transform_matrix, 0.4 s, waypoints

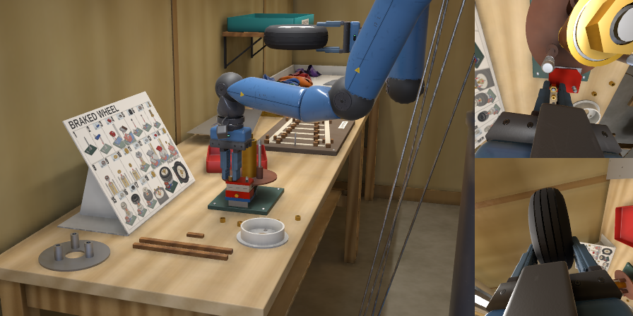R 334 -493 402, 100 5 0, 0 0 -100, 68. L 506 40 96, 0 0 -100, -98 20 0, 18. Camera 179 1456 556, 21 -94 -28, -98 -21 -1
right matrix: 0.051 -0.003 0.999 0.334 -0.999 -0.002 0.051 -0.493 0.002 -1.000 -0.003 0.402; gripper: 0.068
left matrix: -0.195 -0.981 0.000 0.506 -0.981 0.195 -0.002 0.040 0.002 0.000 -1.000 0.096; gripper: 0.018

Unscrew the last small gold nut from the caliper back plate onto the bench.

right matrix: 0.053 0.016 0.998 0.334 -0.999 -0.001 0.053 -0.491 0.002 -1.000 0.016 0.404; gripper: 0.058
left matrix: -0.877 -0.481 0.005 0.506 -0.481 0.877 0.000 0.041 -0.005 -0.003 -1.000 0.096
